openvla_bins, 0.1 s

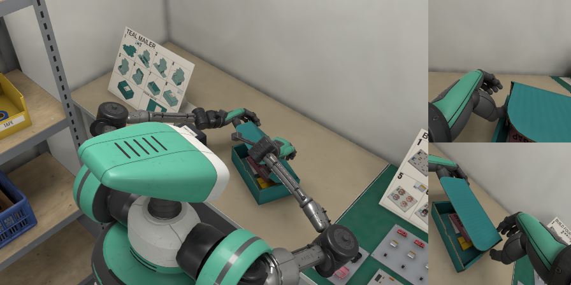R 202 61 1488, 10 61 79, 57 -68 45, 44, tips 15 17 124, 21 75 126, 4 77 125, -12 77 121, -27 79 110. L 147 -48 1695, 72 61 33, -47 78 -42, 40, tips 13 -21 124, 21 -77 126, 4 -76 125, -12 -77 122, -28 -79 109. Base. Camera 1269, 0 -72 -70

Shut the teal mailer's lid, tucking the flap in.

128 128 128 128 128 128 117 128 128 128 128 128 128 128 128 128 128 128 128 128 128 128 129 125 130 129 129 129 118 128 129 128 128 128 128 128 128 128 128 128 128 128 128 128 128 128 128
